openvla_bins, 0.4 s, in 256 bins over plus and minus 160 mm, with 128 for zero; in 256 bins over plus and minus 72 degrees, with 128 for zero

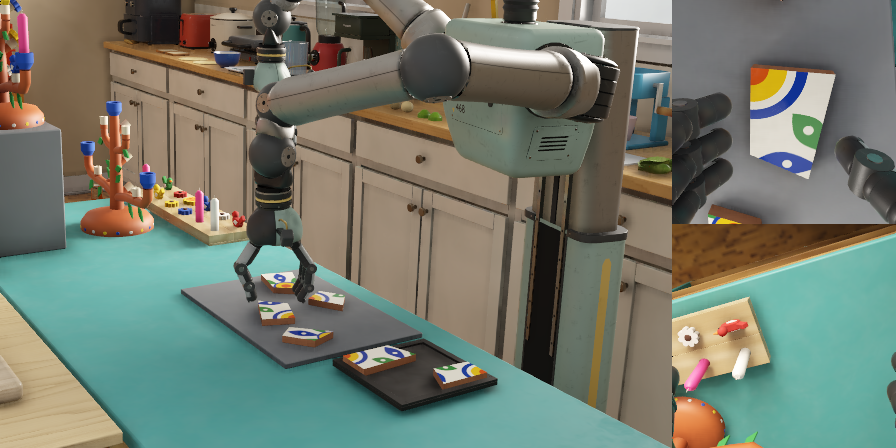R -135 -187 1979, -3 96 27, 36 26 -89, 126, tips 0 -75 145, 23 74 147, 0 74 147, -23 74 147. L -101 111 1612, 1 96 28, -97 7 -22, 63, tips 0 41 145, 23 -39 147, 0 -40 147, -23 -40 147. Base. Camera 599, 3 -96 -27

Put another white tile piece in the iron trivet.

128 128 128 128 128 128 255 128 128 128 128 128 128 128 128 128 128 128 128 128 137 129 128 128 129 128 128 128 128 128 128 128 128 128 128 128 128 128 128 128 128
